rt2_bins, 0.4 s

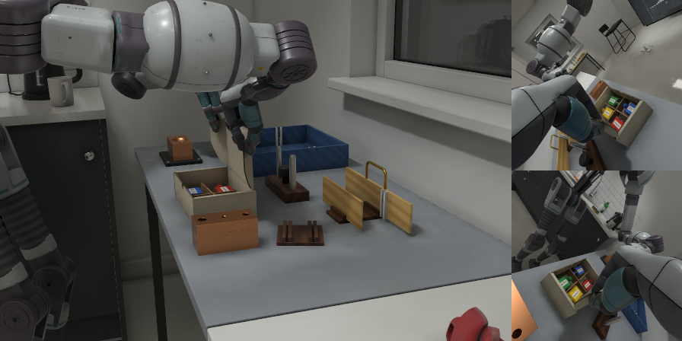R 647 -240 174, 1 32 -95, -70 68 22, 0, tips 22 43 153, 25 64 154, 9 56 78. L 558 -6 167, 22 -23 -95, 3 97 -23, 0, tips 22 -47 153, 25 -69 154, 9 -56 79. Base. Camera 747 -1377 440, -7 96 -27, 100 6 -3

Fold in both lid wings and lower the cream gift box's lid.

0 120 133 127 128 122 77 254 128 128 128 128 128 128 128 128 128 125 120 128 133 125 178 254 128 128 128 128 128 128 128 128 128 128 128 128
